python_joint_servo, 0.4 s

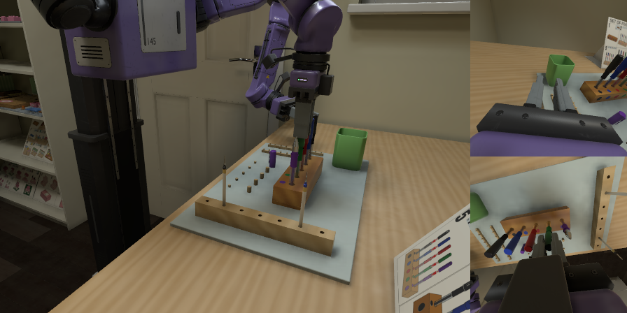R joints 130 5 28 91 -17 -57 56, 527 -101 156, 0 0 -100, -4 -100 0, 15. L joints 113 23 4 125 -64 99 131, 498 208 109, 93 -31 -20, -32 -95 0, 24. Torso joints 764. Base. Camera 630 -701 333, -36 86 -37, 92 39 2
right.servo_j([2.272, 0.081, 0.488, 1.585, -0.302, -0.994, 0.979])
right.gripper.move(0.015)
left.servo_j([1.969, 0.400, 0.072, 2.185, -1.112, 1.721, 2.291])
left.gripper.move(0.024)
torso.move(0.764)
base.move(0.000, 0.000, 0.000)

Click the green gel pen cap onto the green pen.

right.servo_j([2.248, 0.072, 0.479, 1.580, -0.315, -0.968, 0.972])
right.gripper.move(0.000)
left.servo_j([1.968, 0.399, 0.073, 2.182, -1.109, 1.717, 2.294])
